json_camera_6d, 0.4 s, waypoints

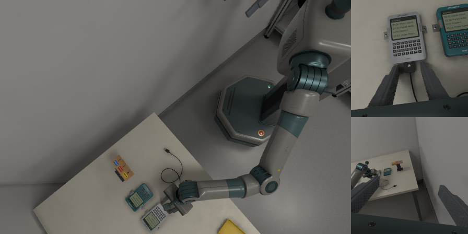R 219 -403 764, -70 66 27, -46 -71 54, 128. L -38 426 1025, -34 54 77, -65 -72 22, 46. Camera 1121, -2 -28 -96
{"right": {"position": [0.219, -0.403, 0.764], "rotation": [-0.552, -0.250, -0.796, -0.459, -0.705, 0.540], "gripper": 0.128}, "left": {"position": [-0.038, 0.426, 1.025], "rotation": [-0.676, 0.428, -0.600, -0.654, -0.724, 0.220], "gripper": 0.046}}

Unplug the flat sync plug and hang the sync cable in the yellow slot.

{"right": {"position": [0.218, -0.402, 0.764], "rotation": [-0.551, -0.251, -0.796, -0.460, -0.705, 0.540], "gripper": 0.128}, "left": {"position": [-0.037, 0.426, 1.025], "rotation": [-0.675, 0.427, -0.602, -0.654, -0.724, 0.219], "gripper": 0.006}}
